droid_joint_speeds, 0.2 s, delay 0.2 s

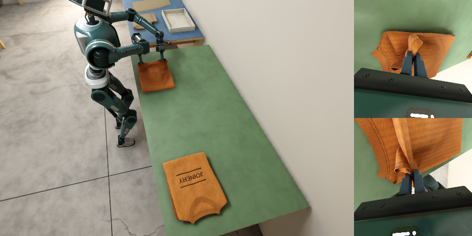R joints 78 -24 -109 71 -92 106 -83, 303 87 872, 0 -55 -84, -1 -84 55, 8. L joints 74 39 -94 88 105 -52 37, 487 83 875, -1 -55 -83, -2 -83 55, 7. Torso joints 423. Base. Camera 199 -1322 1943, 18 57 -80, 96 -26 3

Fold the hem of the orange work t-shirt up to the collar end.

[-0.04, 0.01, 0.04, -0.01, -0.05, 0.05, -0.01, 0.93, -0.01, -0.01, 0.00, -0.03, 0.01, 0.00, -0.02, 0.93, -0.004, 0.000, 0.000, 0.00]
